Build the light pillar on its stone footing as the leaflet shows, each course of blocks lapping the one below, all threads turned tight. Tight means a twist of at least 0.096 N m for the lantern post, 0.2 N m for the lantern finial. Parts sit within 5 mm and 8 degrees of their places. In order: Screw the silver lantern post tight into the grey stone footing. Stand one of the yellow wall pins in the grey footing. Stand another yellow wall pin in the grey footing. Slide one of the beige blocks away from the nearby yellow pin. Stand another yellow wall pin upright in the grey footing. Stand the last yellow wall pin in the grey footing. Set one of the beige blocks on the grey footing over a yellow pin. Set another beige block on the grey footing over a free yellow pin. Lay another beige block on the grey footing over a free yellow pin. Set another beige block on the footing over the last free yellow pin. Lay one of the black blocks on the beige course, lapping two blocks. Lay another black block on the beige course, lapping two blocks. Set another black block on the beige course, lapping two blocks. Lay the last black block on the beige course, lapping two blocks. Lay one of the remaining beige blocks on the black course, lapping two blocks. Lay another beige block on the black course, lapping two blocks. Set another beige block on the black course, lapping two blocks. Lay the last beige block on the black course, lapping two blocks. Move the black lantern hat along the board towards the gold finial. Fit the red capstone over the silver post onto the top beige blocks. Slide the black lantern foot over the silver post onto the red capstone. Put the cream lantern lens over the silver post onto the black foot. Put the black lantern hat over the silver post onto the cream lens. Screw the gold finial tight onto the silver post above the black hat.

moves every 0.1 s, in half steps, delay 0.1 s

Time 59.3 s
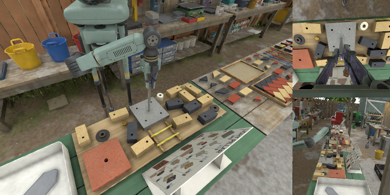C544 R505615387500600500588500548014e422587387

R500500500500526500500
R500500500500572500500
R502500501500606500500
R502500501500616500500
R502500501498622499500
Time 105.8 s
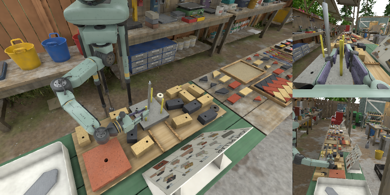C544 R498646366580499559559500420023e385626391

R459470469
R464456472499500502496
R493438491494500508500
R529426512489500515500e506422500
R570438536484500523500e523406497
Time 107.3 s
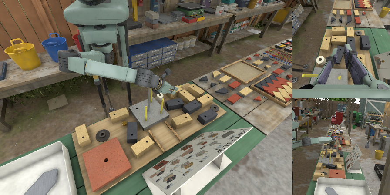C544 R539625393562566543557500418019e414582390

R564532601476504536500e607482508
R553542601476504536500e607496508
R546546606477502534500e615512510
R539550603477502534500e620528514
R534552604477502534500e629542520
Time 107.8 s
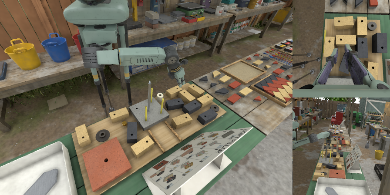C544 R555634418538589525555501416019e442580392

R533552601480504533500e632556527
R533552603480504531500e635550546
R530556598481502529500e622526565
R525558589482502527500e605512575
R516556559488502519500
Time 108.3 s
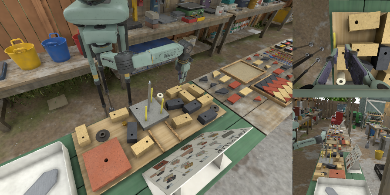C544 R565650448507600505553501415019e483591407

R508550532493500510500
R503532512
hold
hold
hold
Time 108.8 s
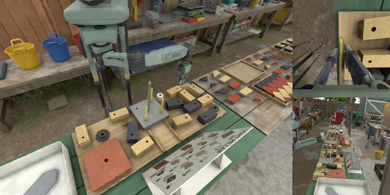C544 R567659455499600500552500415019e488594411

hold
R500518500
R497538501
R497552501
R500550500
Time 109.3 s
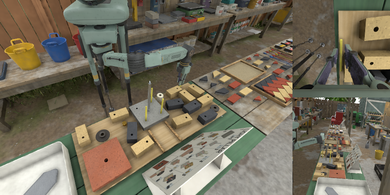C544 R566664455499600500552501415019e488597410

R500544500
R500530500501500498481
R500516500
hold
hold
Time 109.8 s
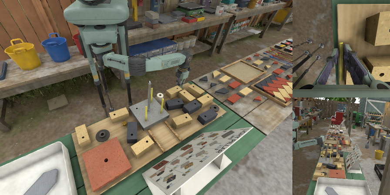C544 R566672455500600501552500415011e489600409

hold
hold
R500494500
R500472500
R498446499
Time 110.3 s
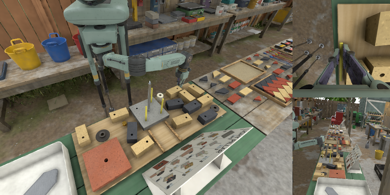C544 R566671455500600501552500415009e488599409

R493428497
R484422491500500500500
R462426473502500496500
R435440458506500492500e421484441
R414454442507500490500e396508422
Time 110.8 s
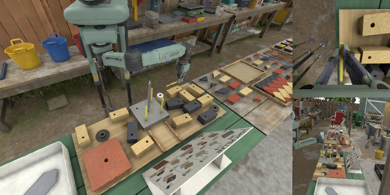C544 R562655452502600501552500415009e483591407

R404464434509500489500
R402470433508500491500
R400468434508500491500
R402470435509500489500
R402470435509500489500
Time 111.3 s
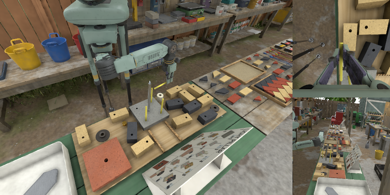C544 R535643434515599508552499415009e443593386

R400470434508500491500
R400468434507500490500
R402468435507500488500e361528504
R405470436509500489500e370528515
R426478449508500492500e407530515
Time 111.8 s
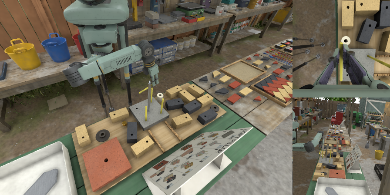C544 R509635417526595515552499415009e406600385

R446484462504500495500
R471492481
R490498493
hold
hold
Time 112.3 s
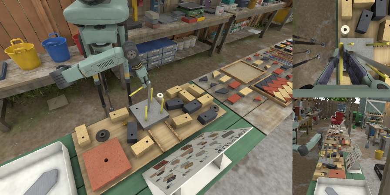C544 R499632410529594518552500415009e397604387

hold
R497502501501498498500
R492506503504496495500e483512504
R486510507507490490500e467514510
R480514511511484485500e449516518
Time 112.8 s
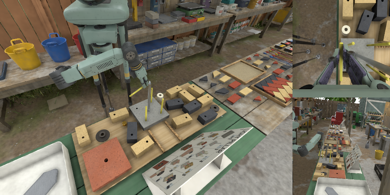C544 R498633411532593521555500417009e394606388

R474516515515480480500e435522525
R471516518521478476500e431530530
R471512518525476472500e431532534
R471504516531474468500e435534536
R471494512536476465500e441530536
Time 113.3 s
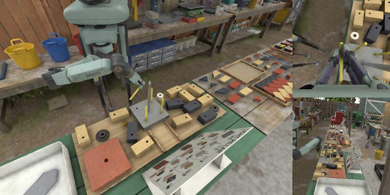C544 R491636416545577546571500430009e376613396

R475486502542480463500e452524532
R478478491545486460500e459518530
R481472479547496461500e464512528
R481470464544506462500e466504529
R483470454539514464500e468496530
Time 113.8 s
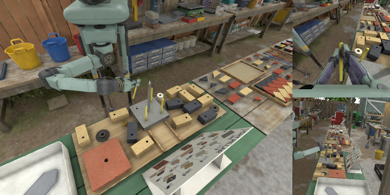C544 R485630412560533572577500436009e365617404

R481474447533522468500e466494534
R481478442526526474500e469494532
R481484447519524480500e472490530
R486490457513520486500e483492521
R488494471508514491500e487496516
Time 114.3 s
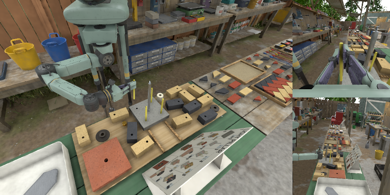C544 R480625399577504563563500423009e359616410

R495498487504508495500e492500509
Re499500502
hold
hold
R501500498
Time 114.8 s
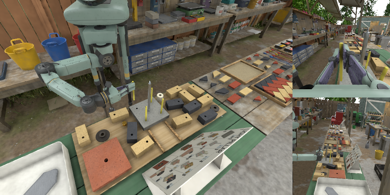C544 R480625396581500559559500419009e357615413

R508512486
R517526475
R521538472
R516542477e520522474
R510542487498500499500e513518484
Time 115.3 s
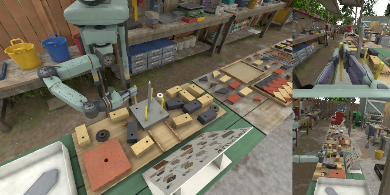C544 R483632391580500560560500420009e362620407

R504540495e509518493
R501524498500500500500
R500510500
R500504500
R500506500
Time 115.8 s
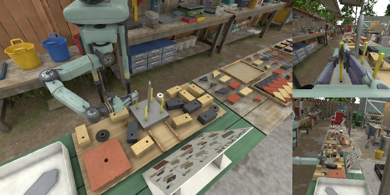C544 R484638391580500560560500420009e363623406

R500510500
R500510500
hold
R500502500
hold
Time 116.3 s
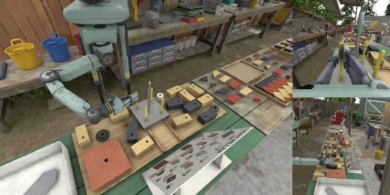C544 R484640390580500560560500420009e363624406

hold
R500508500
R500516500
R500520500
R500518500500500500514
R500510500
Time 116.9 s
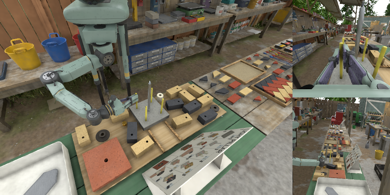C544 R484643390580500560560500420010e363626406

R500504500
hold
hold
hold
R496498498
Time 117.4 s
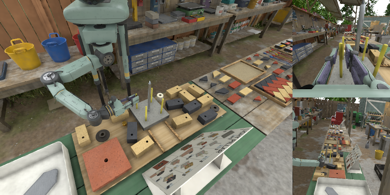C544 R484644390580500560560500420023e363626406

R482492486e494486504
R464484472
R456468466
R458450471499496502540
R467436490487480516540e517424485
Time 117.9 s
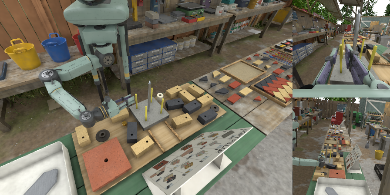C544 R475637384580501560560500420024e361622408

R475426509472460531540e546380467
R484434523455444540540e574364458
R489456532447436538533e590376462
R490466535442432534500e587404469
R490470533437434530500e574430479
